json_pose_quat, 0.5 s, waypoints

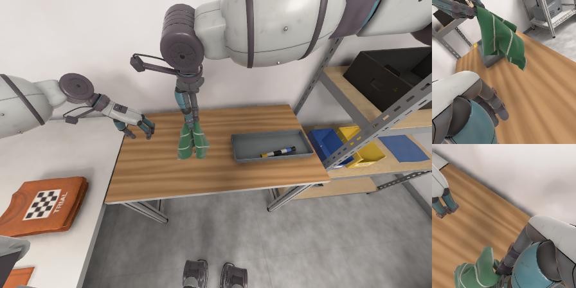R 520 140 1060, -38 -8 -92, 90 20 -39, 0, tips 19 48 153, 28 63 155, 5 60 155. L 548 389 914, 0 0 -100, -20 98 0, 45, tips 21 -25 153, 30 -90 154, 6 -90 154. Camera 186 10 1434, 57 7 -82, 13 -99 0
{"right": {"position": [0.520, 0.140, 1.060], "rotation": [0.126, -0.613, -0.764, 0.155], "gripper": 0.000, "thumb": [0.019, 0.048, 0.153], "index": [0.028, 0.063, 0.155], "middle": [0.005, 0.060, 0.155]}, "left": {"position": [0.548, 0.389, 0.914], "rotation": [0.002, -0.099, 0.995, -0.002], "gripper": 0.045, "thumb": [0.021, -0.025, 0.153], "index": [0.030, -0.090, 0.154], "middle": [0.006, -0.090, 0.154]}}

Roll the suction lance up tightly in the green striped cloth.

{"right": {"position": [0.519, 0.143, 1.059], "rotation": [0.128, -0.613, -0.764, 0.153], "thumb": [0.024, 0.074, 0.142], "index": [0.029, 0.043, 0.146], "middle": [0.006, 0.051, 0.150]}, "left": {"position": [0.548, 0.388, 0.915], "thumb": [0.021, -0.025, 0.154], "index": [0.030, -0.091, 0.155]}}
